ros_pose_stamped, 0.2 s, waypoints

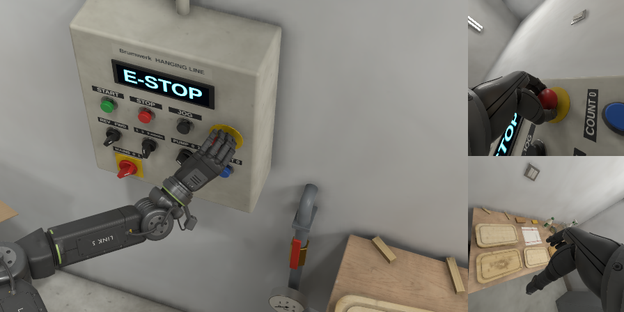R 474 21 1441, 0 0 -100, 100 0 0, 81, tips 13 -10 103, 18 89 104, 3 90 105, -11 90 102, -24 88 86. L 507 613 1274, 71 71 0, -50 50 -71, 28, tips 13 -20 104, 17 -63 105, 3 -59 104, -10 -58 102, -23 -60 92. Camera 94 -276 2459, 28 56 -78, 90 -43 1
right_pose: {position: {x: 0.4744, y: 0.0211, z: 1.4414}, orientation: {x: -0.707, y: -0.708, z: 0.002, w: 0.000}}
right_gripper: {position: 0.0806}
right_thumb: {thumb_x: 0.0125, thumb_y: -0.0103, thumb_z: 0.1033}
right_index: {index_x: 0.0178, index_y: 0.0890, index_z: 0.1043}
right_middle: {middle_x: 0.0033, middle_y: 0.0896, middle_z: 0.1053}
right_ring: {ring_x: -0.0106, ring_y: 0.0899, ring_z: 0.1022}
right_little: {little_x: -0.0236, little_y: 0.0878, little_z: 0.0858}
left_pose: {position: {x: 0.5065, y: 0.6131, z: 1.2744}, orientation: {x: -0.501, y: 0.500, z: 0.001, w: 0.706}}
left_gripper: {position: 0.0284}
left_thumb: {thumb_x: 0.0130, thumb_y: -0.0200, thumb_z: 0.1036}
left_index: {index_x: 0.0174, index_y: -0.0629, index_z: 0.1051}
left_middle: {middle_x: 0.0029, middle_y: -0.0591, middle_z: 0.1043}
left_ring: {ring_x: -0.0104, ring_y: -0.0581, ring_z: 0.1023}
left_little: {little_x: -0.0232, little_y: -0.0597, little_z: 0.0918}

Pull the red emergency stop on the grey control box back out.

right_pose: {position: {x: 0.4740, y: 0.0196, z: 1.4417}, orientation: {x: -0.707, y: -0.707, z: 0.001, w: 0.001}}
left_pose: {position: {x: 0.5060, y: 0.6099, z: 1.2760}, orientation: {x: -0.500, y: 0.500, z: 0.000, w: 0.707}}
left_gripper: {position: 0.0137}
left_thumb: {thumb_x: 0.0150, thumb_y: -0.0410, thumb_z: 0.0976}
left_index: {index_x: 0.0174, index_y: -0.0459, index_z: 0.1021}
left_middle: {middle_x: 0.0039, middle_y: -0.0531, middle_z: 0.1033}
left_ring: {ring_x: -0.0104, ring_y: -0.0541, ring_z: 0.1022}
left_little: {little_x: -0.0232, little_y: -0.0566, little_z: 0.0918}
